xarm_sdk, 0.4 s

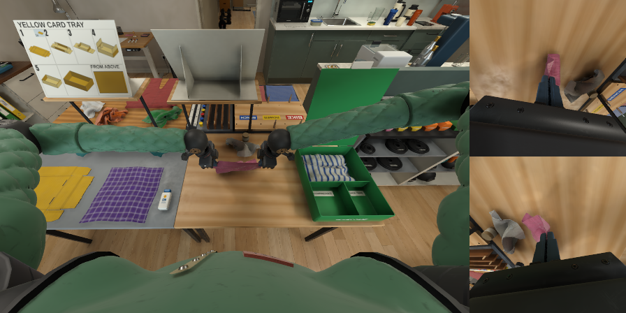R 569 -125 147, 20 18 -96, -98 0 -20, 2. L 569 98 146, 20 -21 -96, 98 0 21, 2. Base. Head 0 52. Camera 139 0 761, 61 0 -79, 0 -100 0
right.set_servo_cartesian([569.0, -124.6, 147.0, -168.1, 10.1, -88.0])
right.set_gripper_position(14)
left.set_servo_cartesian([569.4, 98.2, 146.3, 167.9, 11.8, 87.2])
left.set_gripper_position(15)
base.move(0.0, 0.0, 0.0)
head.move(0.1, 51.9)

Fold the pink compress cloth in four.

right.set_servo_cartesian([526.8, -124.4, 115.5, -164.6, 9.9, -87.8])
right.set_gripper_position(3)
left.set_servo_cartesian([527.3, 97.4, 114.3, 164.2, 11.6, 86.4])
left.set_gripper_position(30)
base.move(0.0, 0.2, 0.0)
head.move(0.0, 51.8)
